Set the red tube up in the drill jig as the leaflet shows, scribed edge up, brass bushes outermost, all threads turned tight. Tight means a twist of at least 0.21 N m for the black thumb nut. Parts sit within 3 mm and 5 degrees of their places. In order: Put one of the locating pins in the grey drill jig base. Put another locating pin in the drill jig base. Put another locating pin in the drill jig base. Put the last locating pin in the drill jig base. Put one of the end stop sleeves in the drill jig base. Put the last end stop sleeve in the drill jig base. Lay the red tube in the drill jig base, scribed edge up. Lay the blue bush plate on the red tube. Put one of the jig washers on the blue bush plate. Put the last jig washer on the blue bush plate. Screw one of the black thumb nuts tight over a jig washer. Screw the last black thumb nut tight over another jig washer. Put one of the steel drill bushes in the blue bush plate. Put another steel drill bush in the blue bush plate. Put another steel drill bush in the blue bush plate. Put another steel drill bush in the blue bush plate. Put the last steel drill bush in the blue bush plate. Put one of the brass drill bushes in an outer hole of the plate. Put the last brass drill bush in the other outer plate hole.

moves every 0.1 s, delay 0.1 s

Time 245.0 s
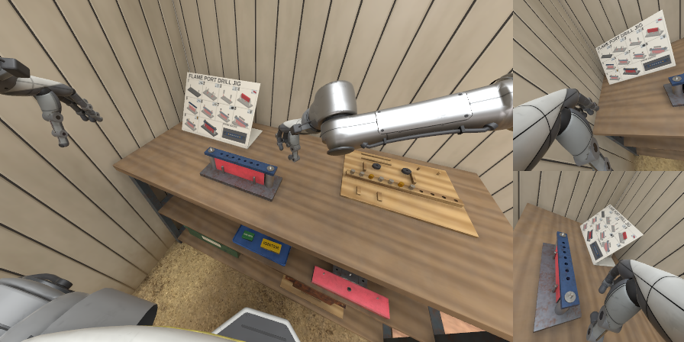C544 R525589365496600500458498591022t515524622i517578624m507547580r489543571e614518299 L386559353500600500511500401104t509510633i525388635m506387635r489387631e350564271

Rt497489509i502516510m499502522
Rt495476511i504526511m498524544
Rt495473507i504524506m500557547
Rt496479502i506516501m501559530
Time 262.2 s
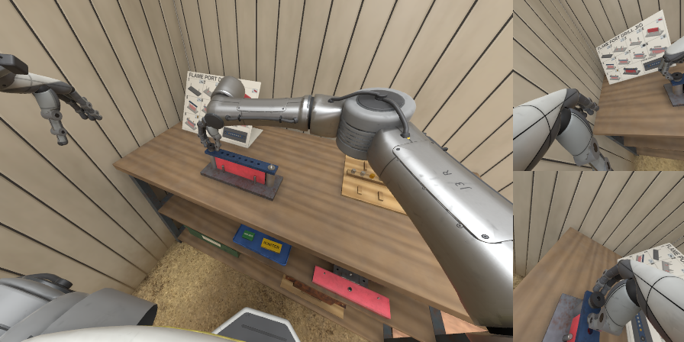C544 R461597389501600499422502562040t514524634i527583636m507578635r489543571e554541323 L386558353500600500511500401104t509510633i525388635m506387635r489387631e351563271

R503500518500495500500m500498500
R480499516500495500500i499494499m500501500e450504493
R472499501500495500500i500499500e456495493
R477498482501495499500e484491496
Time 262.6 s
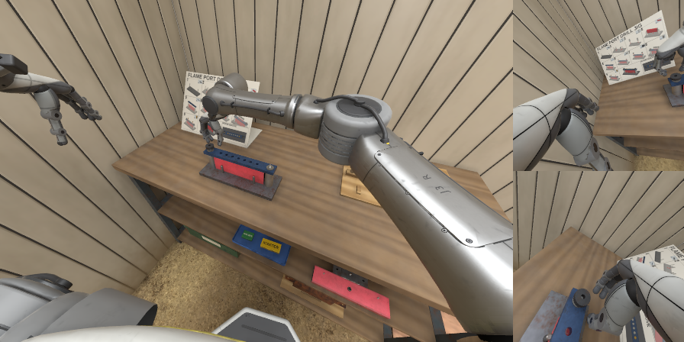C544 R456597394501600498417502556035t514524634i525576635m507577635r489543571e541541321 L386558353500600500511500401104t509510633i525388635m506387635r489387631e351563270

R484498472501495500500e500493500
R483498469500495501500
R495498469500495501500t502510500
R514499471500495500500t501508500
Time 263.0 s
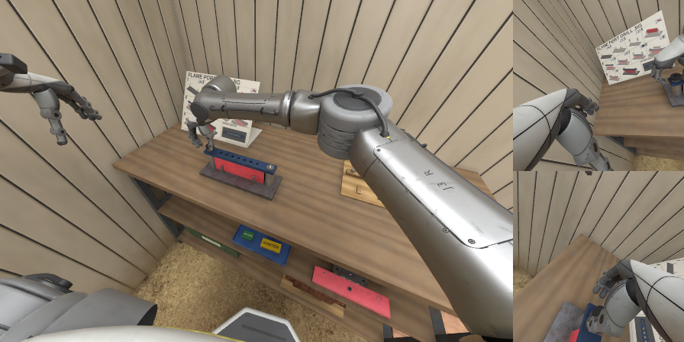C544 R450597383502600499413502550037t514523634i525577635m507577635r489543571e544538322 L386558353500600500511500401104t509510633i525388635m506387635r489387631e350563271

R524500488500495500500t500502500
R521499510499495500500t500499500
R515499522499497500500
R514500526
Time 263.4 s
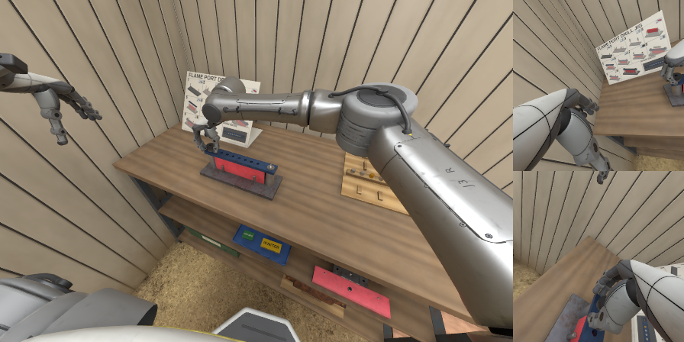C544 R458597385502600499410502543039t514525634i525577635m508584636r489543571e551539323 L386558353500600500511500401104t509510633i525388635m506387635r489387631e350563271

R516500524m499493498e488506500
R516499521m499493499
R500499518i499493499m500499500
R478499512i499494499e443505490
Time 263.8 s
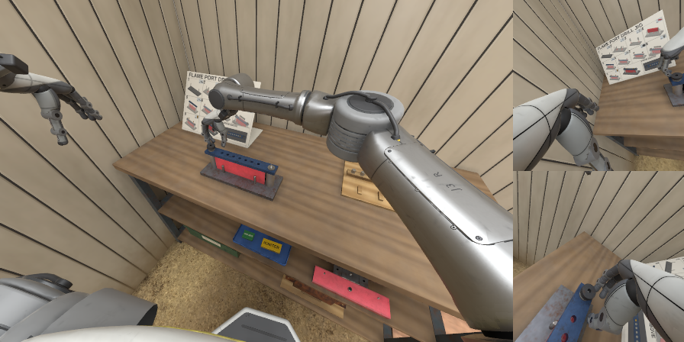C544 R461597394501600499410502544035t514525634i526577635m507576635r489543571e545542322 L386558353500600500511500401104t509510633i525388635m506387635r489387631e350563271

R472499496i500499500e460496491
R480498478i500501500e498491499
R488498471501500500500e515492502
R487499467
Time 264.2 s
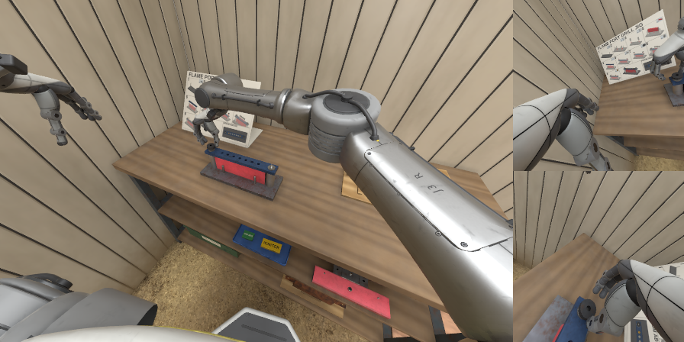C544 R453597389502600499410503544045t513516635i525577635m507577635r489543571e540539320 L386558353500600500511500401104t509510633i525388635m506387635r489387631e351563270

R497498469t502510499
R514499472t501508499
R523499490t500502500
R520499511t500499500
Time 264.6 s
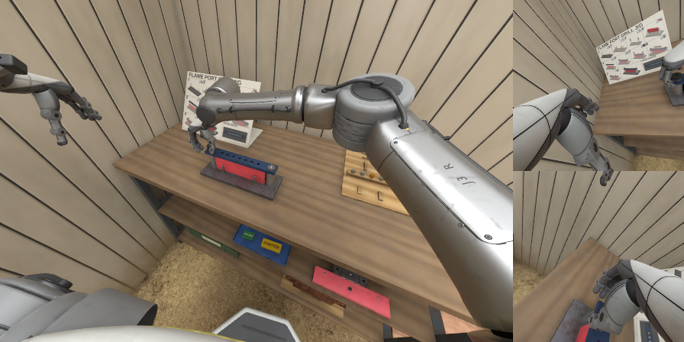C544 R456597380502600500410502544034t515526634i526577635m507577635r489543571e552534322 L386558353500600500511500401104t509510633i525388635m506387635r489387631e351563271

R514499523
R513500526
R515500524m498493498
R517500521i499497500m499494499
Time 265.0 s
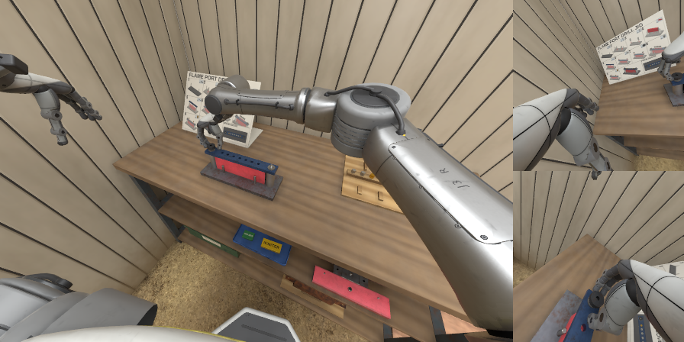C544 R461597390502600499410502543039t514524634i527582636m507578635r489543571e549539322 L386558353500600500511500401104t509510633i525388635m506387635r489387631e351563271

R513500513i499494500m500499500
R506499504i499494499
Ri500499500m500501500
hold
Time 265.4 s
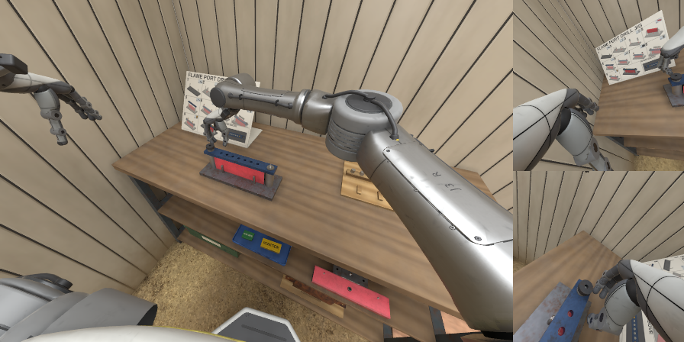C544 R463597394502600499410502544035t514524634i525576635m507577635r489543571e547541322 L386558353500600500511500401104t509510633i525388635m506387635r489387631e350563271

hold
hold
R485498504
R471498505
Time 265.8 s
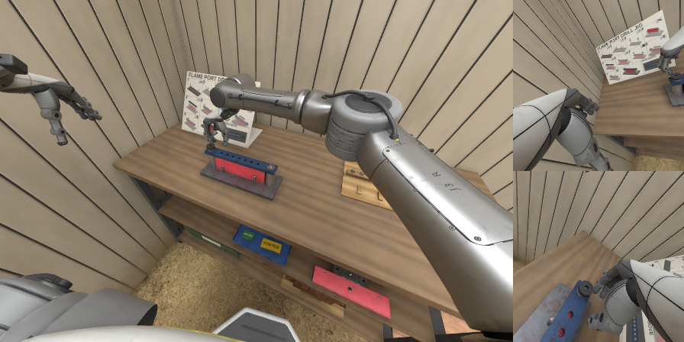C544 R461597395502600499410502544036t514524634i526577635m507577635r489543571e543541322 L386558353500600500511500401104t509510633i525388635m506387635r489387631e350563271

R472500491e468500493
R483500476
R489498470
R488498467t501507500
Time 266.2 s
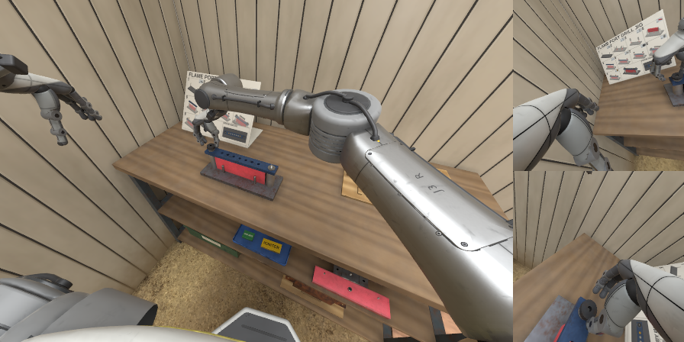C544 R452597388502600499410503544045t513516635i526577635m507577635r489543571e540539320 L386558353500600500511500401104t509510633i525388635m506387635r489387631e350563270

R500499469t502511499
R517500475e533487503
R523499494t500501500e523494502
R519498514e503506501
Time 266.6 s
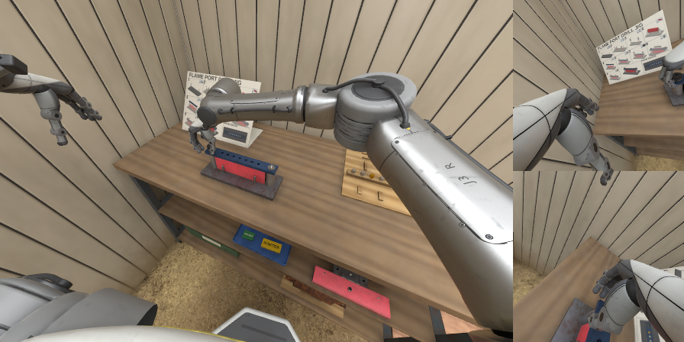C544 R456597380502600500410502544035t515526634i526577635m507577635r489543571e551534322 L386558353500600500511500401104t509510633i525388635m506387635r489387631e351563271

R514499523e491513501
R514500526t500499500
R516501524m499492499
R514500521
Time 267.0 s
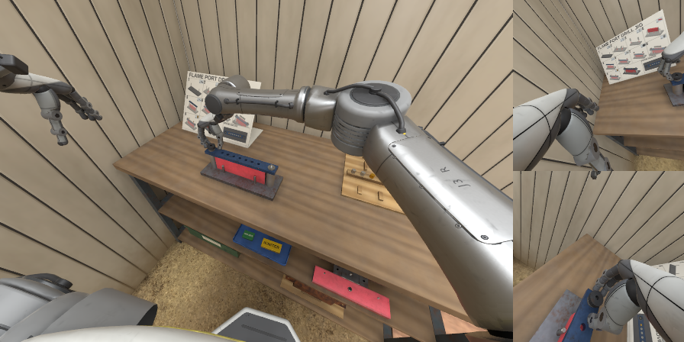C544 R461597390502600499410502543039t514524634i527583636m507578635r489543571e549539322 L386558353500600500511500401104t509510633i525388635m506387635r489387631e351563271

R496499517i498493499m500499500
R476498509m500501500
R472499492i500499500
R481499476i501501500e502493500
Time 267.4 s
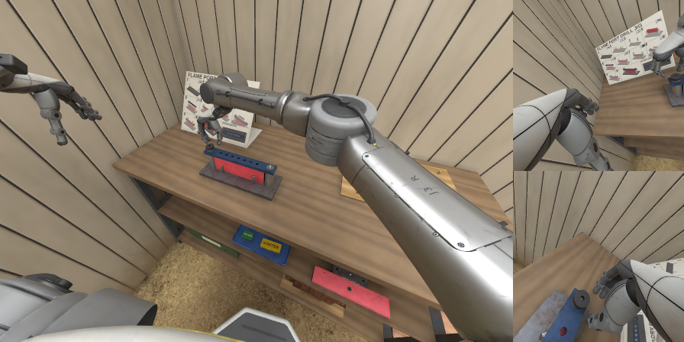C544 R454597394502600498410503544036t514524634i525576635m507577635r489543571e536542320 L386558353500600500511500401104t509510633i525388635m506387635r489387631e351563270

R489499470e515487502
R488499467t501508499i500501500e510488501
R500498469t502511499e521487502
R517499475e533486503
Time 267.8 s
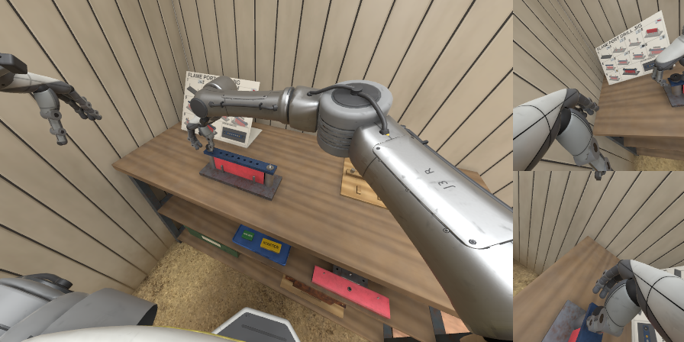C544 R451597382502600499410502544037t514524634i526577635m507577635r489543571e544535321 L386558353500600500511500401104t509510633i525388635m506387635r489387631e350563271

R523500494t500501500
R519499514t500499500
R514499524
R514500526
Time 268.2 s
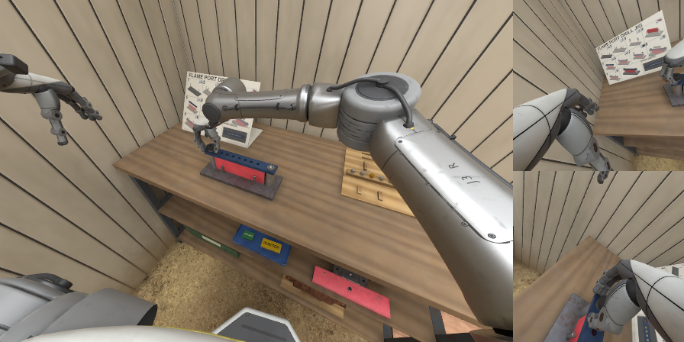C544 R458597385502600499410502543039t514525634i526577635m508584637r489543571e550536322 L386558353500600500511500401104t509510633i525388635m506387635r489387631e350563271

R515501523m499492498
R513500521i499496500
R496498517i499493499m500499500
R476498509
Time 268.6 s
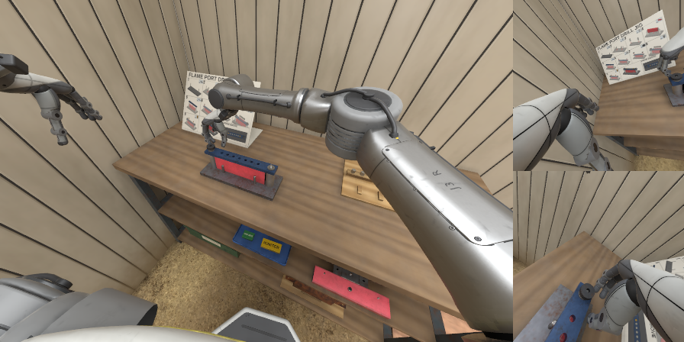C544 R460597395501600498410502544035t514525634i526577636m507576635r489543571e542541321 L386558353500600500511500401104t509510633i525388635m506387635r489387631e350563271

R473499492i500499500m500501501e469501492
R482500476i500501500m500501500
R489498470
R488498467
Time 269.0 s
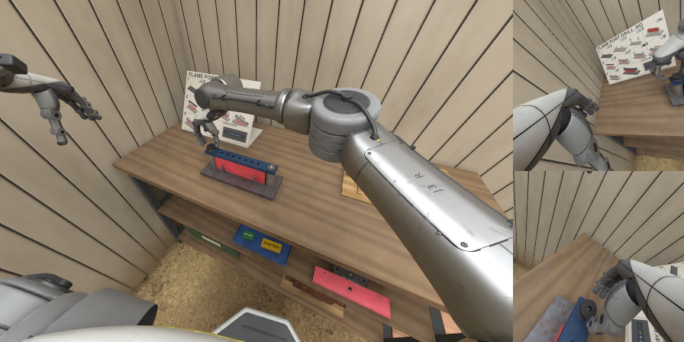C544 R452598388502600499410503544044t513516634i526577635m507577635r489543571e540538320 L386558353500600500511500401104t509510633i525388635m506387635r489387631e350563270

R500498469t502510499
R516499474t501507500e532485503
R522500494t500501500e522495502
R518499514e502507501
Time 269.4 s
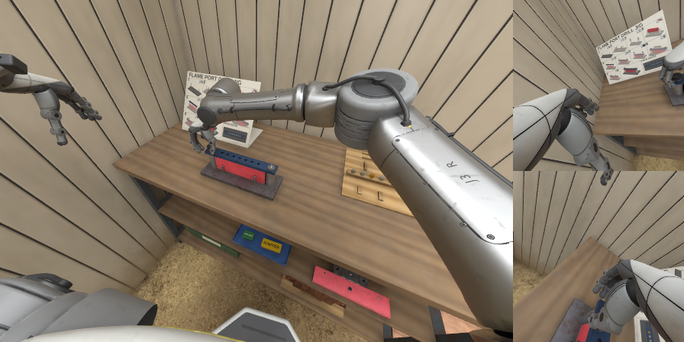C544 R456597381502600500410502544035t515526634i526577635m507577635r489543571e551533322 L386558353500600500511500401104t509510633i525388635m506387635r489387631e351563271

R514500524t500498500
R514500526
R515500523m499492499
R514499521i499496500
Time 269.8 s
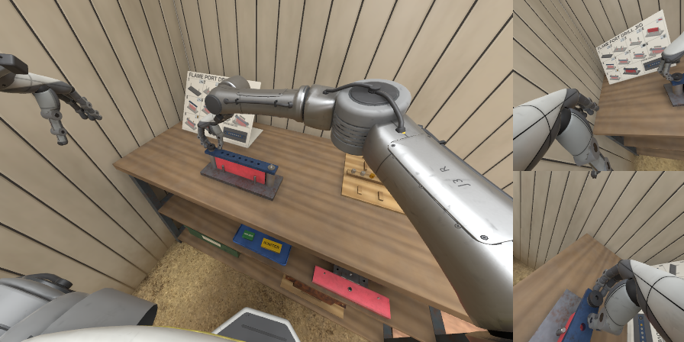C544 R461598390502600499410502543039t514524634i527582636m507578635r489543571e548538322 L386558353500600500511500401104t509510633i525388635m506387635r489387631e351563271

R496498517i499493500m500499500
R475498509m500501500
R473500491i500499500
R482500476i500501500e504492500
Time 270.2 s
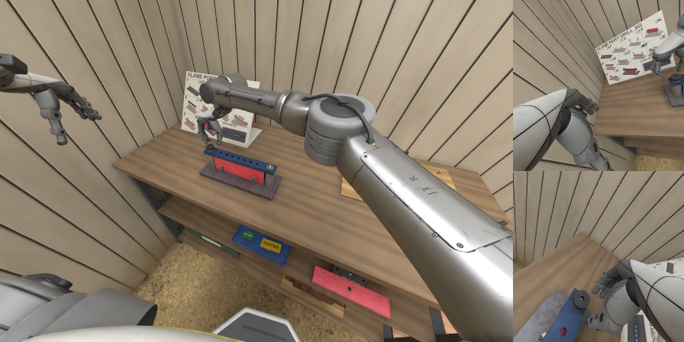C544 R454598394502600498410503544036t514524634i526576636m507577635r489543571e536542320 L386558353500600500511500401104t509510633i525388635m506387635r489387631e351563270

R489498470e514485502
R487498467t501507500e509487500
R500498469t502511499e520486502
R517499475e534485502
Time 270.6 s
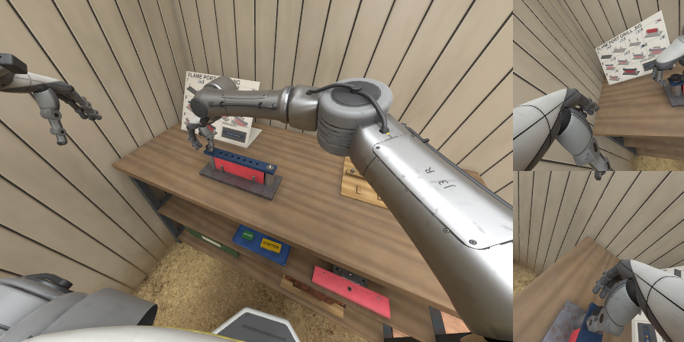C544 R451598382502600499410502544036t514524634i526577636m507577635r489543571e544534321 L386558353500600500511500401104t509510633i525388635m506387635r489387631e350563271

R523500494t500501500e523495502
R518499514
R513499524t500498500
R514500526t500499500
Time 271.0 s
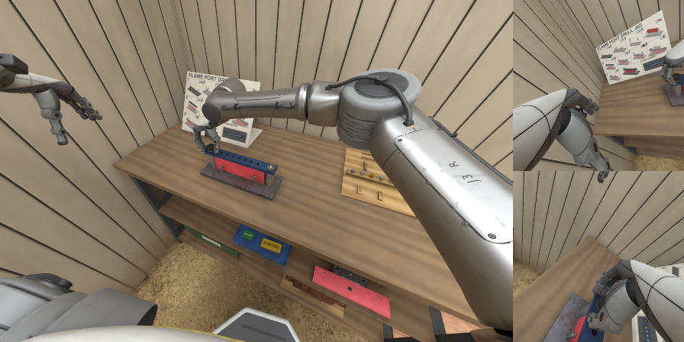C544 R458598386502600499410502543039t514525634i526577636m508583636r489543571e549535322 L386558353500600500511500401104t509510633i525388635m506387635r489387631e351563271

R516500523m499493499
R514499520
R495498516i498493499m500499500
R475498509m500501500
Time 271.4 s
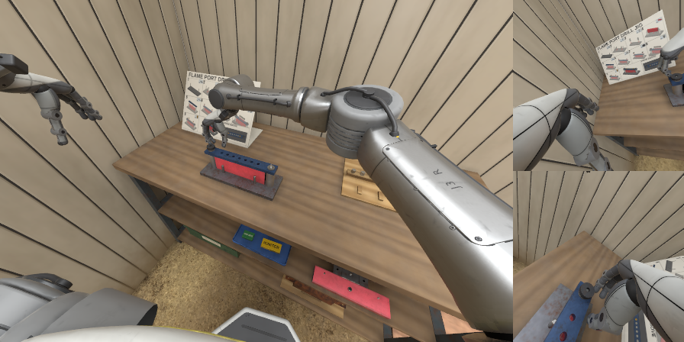C544 R460598395501600498410502544036t514524634i526577636m507576635r489543571e542540321 L386558353500600500511500401104t509510633i525388635m506387635r489387631e350563271

R473499492i500499500
R484500477i501501500e504489500
R502499478e521487504
R510500482i500501500
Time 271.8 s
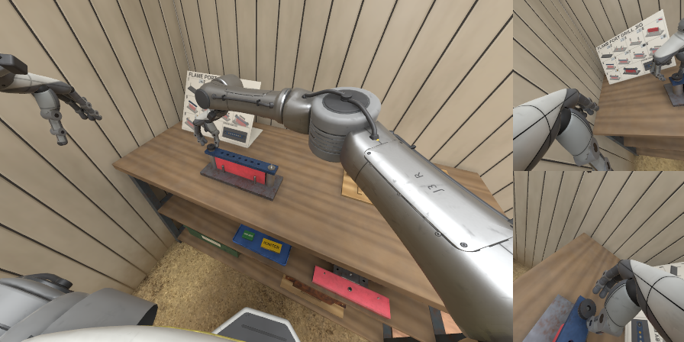C544 R454598390502600499410502543041t513520635i526577635m507577635r489543571e541538320 L386558353500600500511500401104t509510633i525388635m506387635r489387631e351563270

R509499491t501506499
Rt500502500
hold
hold
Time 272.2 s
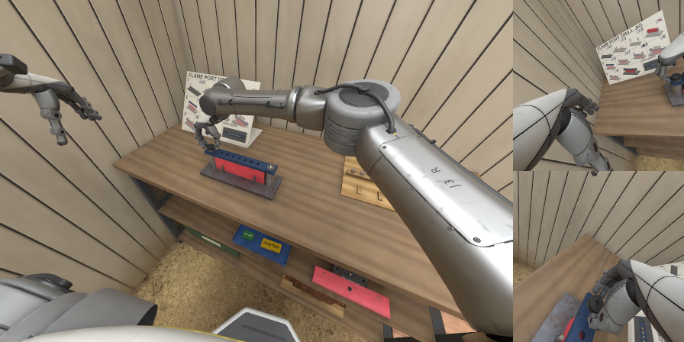C544 R456598388502600499410502544036t514525634i526577635m507577635r489543571e545537321 L386558353500600500511500401104t509510633i525388635m506387635r489387631e351563271

hold
hold
R502498498
hold
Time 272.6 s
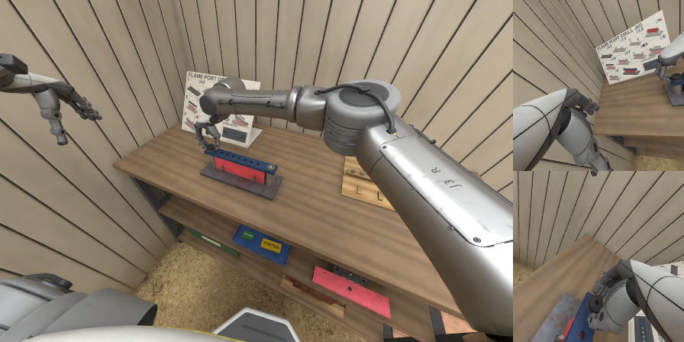C544 R456598388502600499410502544036t514525634i526577635m507577635r489543571e545537321 L386558353500600500511500401104t509510633i525388635m506387635r489387631e350563271

hold
hold
R508498498
R515497499
R518497508
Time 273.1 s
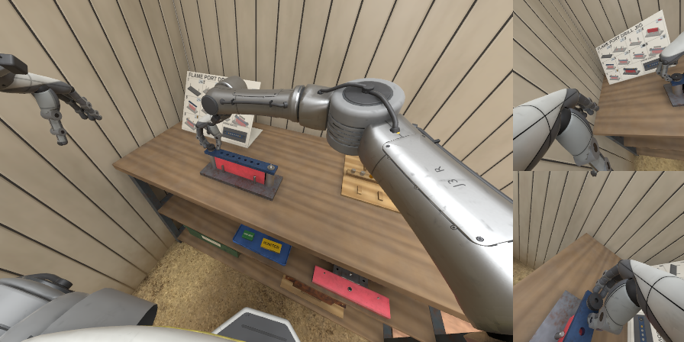C544 R459598388502600499410502544038t514525634i526581636m507578636r489543571e548536322 L386558353500600500511500401104t509510633i525388635m506387635r489387631e351563271

R515498518
R496499519i498491499
R476499511i499493499
R473499492i500499500e469501492
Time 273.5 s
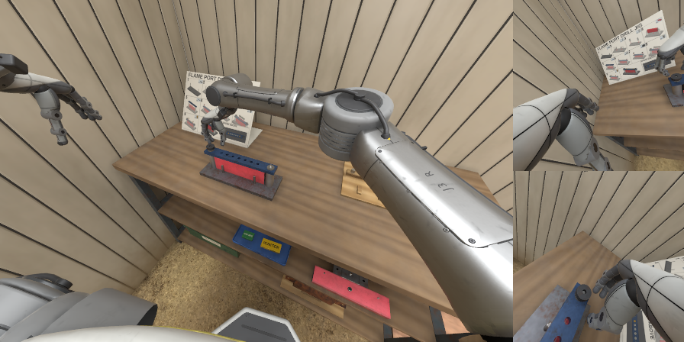C544 R457597395501600498410502544036t514525634i525576635m507578636r489543571e537541320 L386558353500600500511500401104t509510633i525388635m506387635r489387631e350563270

R482499476
R489499470
R487499466i500501500
R500498469t502510499
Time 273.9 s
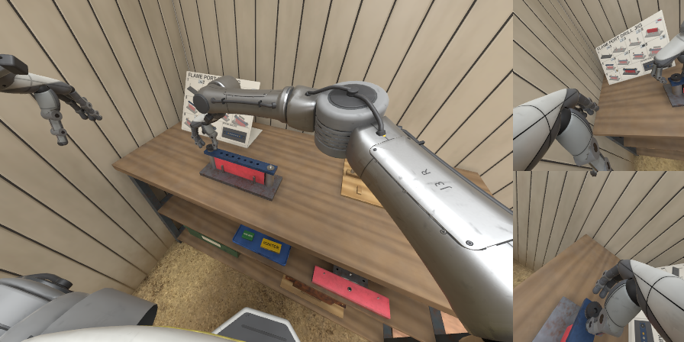C544 R451598385502600499410502544040t514520635i525577636m507578636r489543571e540536320 L386558353500600500511500401104t509510633i525388635m506387635r489387631e350563270

R517499475e532484502
R523499494t500501500e522494502
R518499513t500499500e502508502
R513500523
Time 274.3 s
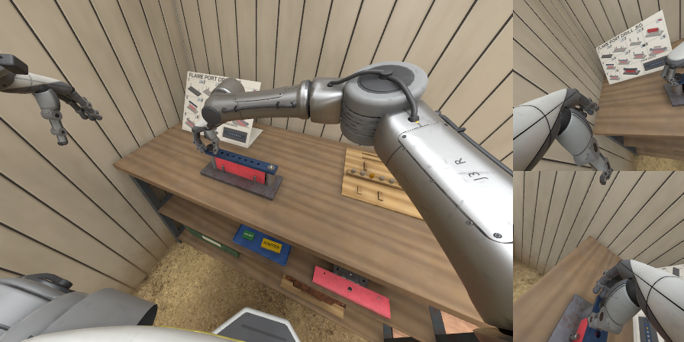C544 R457597382502600499410502543037t514525634i525577635m508581636r489543571e550532322 L386558353500600500511500401104t509510633i525388635m506387635r489387631e350563271

R512500525t500499500m499495499
R503500514m498491498
R493500502m499493498
R492499497i499495499m500499499
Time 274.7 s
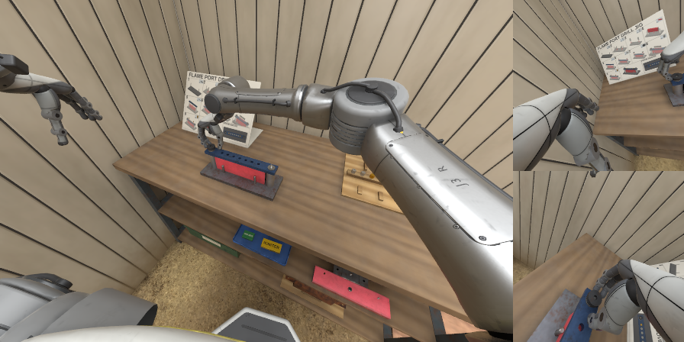C544 R458598388502600498410502544036t514524634i526578636m506576635r489543571e546536321 L386558353500600500511500401104t509510633i525388635m506387635r489387631e350563270

Rm500501500
R500499498i500499500
Ri500501500m500501501
hold
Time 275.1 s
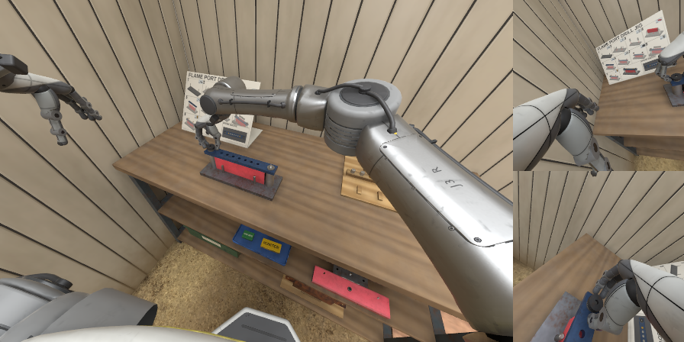C544 R457598388502600499410502544035t514524634i525576635m506577635r489543571e545537321 L386558353500600500511500401104t509510633i525388635m506387635r489387631e351563271

Re498510501
Re500519502
R500499498e501526501
Rt500502500i500499500m500498500e498525501
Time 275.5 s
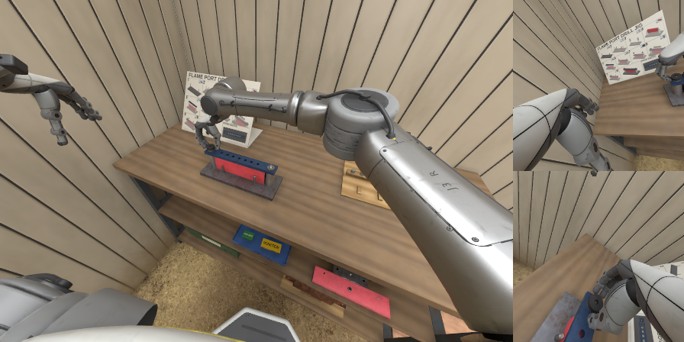C544 R457598388502600499410502544036t514524634i525577635m507577635r489543571e546542322 L386558353500600500511500401104t509510633i525388635m506387635r489387631e351563271

R500500498t501505500i500496500m500495500
R500500498500501500500m500495500
Rt501504500i500496500m500495500
Rt501504500i500496500m500495500
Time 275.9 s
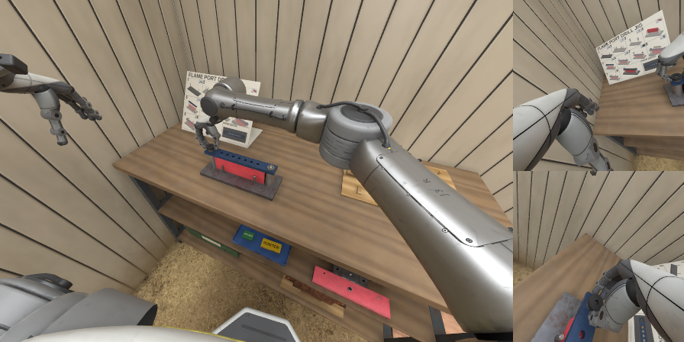C544 R456598388502600499411502545027t515528634i525573635m507572636r489543571e546546322 L386558353500600500511500401104t509510633i525388635m506387635r489387631e351563271

Rt500499500m500495500
Rt500501499i500501500m500499499
Rt501514497i499495499m500494497r500500498
R501499498t503527492i499490497m500488495r500500497
Rt504533488i498485495m499484493r500500497
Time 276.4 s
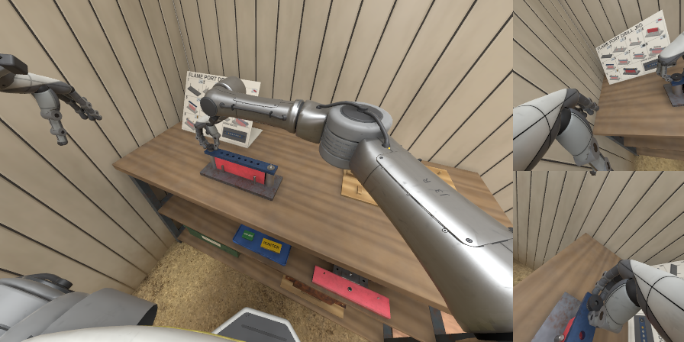C544 R456598388502600499411502545024t515530634i525571635m507570635r489543570e546546322 L386558353500600500511500401104t509510633i525388635m506387635r489387631e351563271

R500499498500502500500t503531488r500500497
R500498498500511500500t503532488i498485495m499484493r500500497
R500498497501519500500t503532488r500500497
R500498497501522500500t503532487i498485495m500486494r500500497
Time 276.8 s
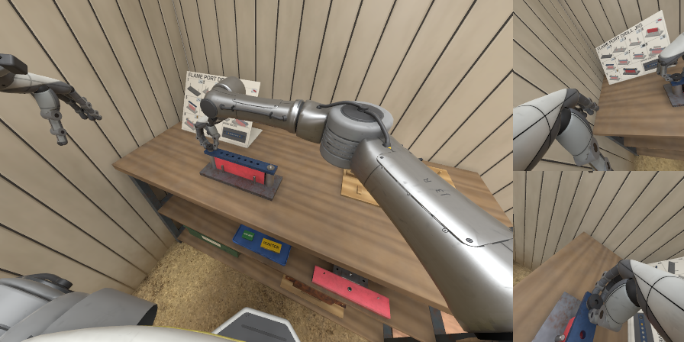C544 R456598388502600498416503554021t515531634i526570635m506568635r489543566e548544322 L386558353500600500511500401104t509510633i525388635m506387635r489387631e350563270

R500498497500523500500t503532487r500501497
R500498498500524501500t503531487r500501497
R499498498501524500500t503531488
R499498497501523500500t503531488r500501498
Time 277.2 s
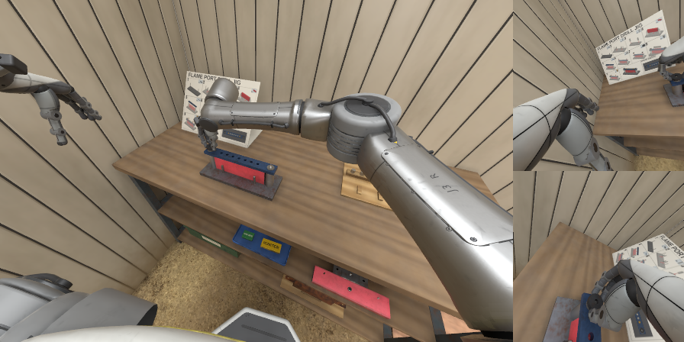C544 R457598388501600498438502578021t515531634i526570635m506567635r489544562e548542322 L386558353500600500511500401104t509510633i525388635m506387635r489387631e350563271

R499498497501524500500t503532488m500487495
R499498498500524500500t503532487i497485495r500501499
R500499499500524500500t503531488m500485494r499502499
R501499499500524500500t503531488
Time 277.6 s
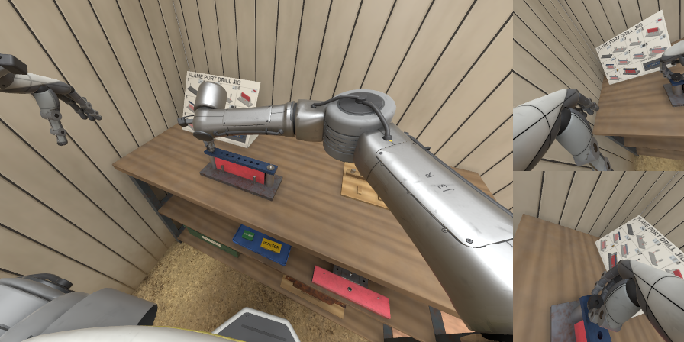C544 R456598388500600498467502594021t515531634i526569635m506569635r489546561e543541322 L386558353500600500511500401104t509510633i525388635m506387635r489387631e351563271

R502498499501524500500t503532488i497487496m500484493e476491495
R502499499501524499500t503532488e474487492
R502499498500522499500t503532488
R502498499500514500500t503532488
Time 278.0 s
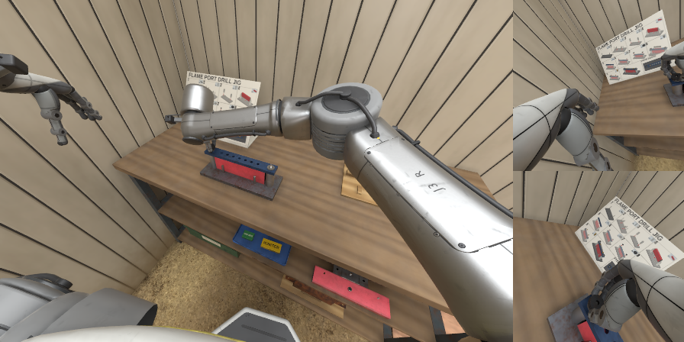C544 R456598388500600498500502600022t515531634i526569635m506570636r488547560e535537319 L386558353500600500511500401104t509510633i525388635m506387635r489387631e351563271

Rt503531488
Rt503532488
Rt503532488
Rt503532488
